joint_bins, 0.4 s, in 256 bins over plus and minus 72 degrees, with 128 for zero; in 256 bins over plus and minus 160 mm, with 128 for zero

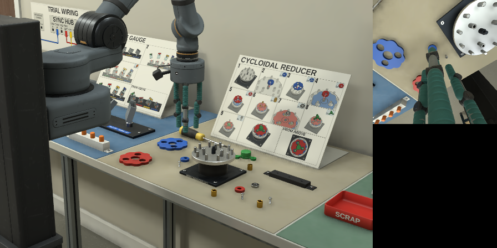R joints -14 19 37 129 -4 16 -16, 502 13 117, 0 0 -100, 12 -99 0, 44. Torso joints 893. Base. Camera -650 -1079 655, 69 65 -32, 69 -72 1

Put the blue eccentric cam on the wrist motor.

126 129 149 125 130 108 133 81 128 128 128 128
